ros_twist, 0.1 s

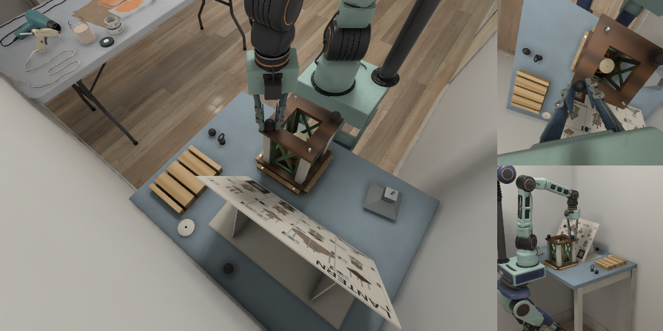R 383 -12 219, 0 0 -100, -64 77 0, 26. Base. Camera 692 203 698, -33 -33 -88, -63 78 -6

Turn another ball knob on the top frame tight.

twist: {linear: {x: 0.004, y: -0.002, z: -0.001}, angular: {x: -0.03, y: 0.04, z: -2.25}}
gripper: {position: 0.000}
cmd_vel: {linear: {x: 0.000, y: 0.000}, angular: {z: 0.00}}
